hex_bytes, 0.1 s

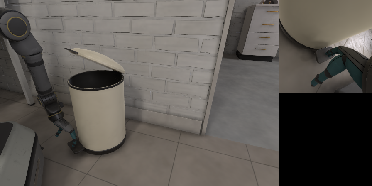R -350 531 605, -27 96 -2, 92 26 -30, 81, tips 13 -10 103, 18 89 104, 4 89 105. Camera 599, 0 43 90, 100 0 0

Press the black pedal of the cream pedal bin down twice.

7FE7F97E8800800800000800800800800800800800800800
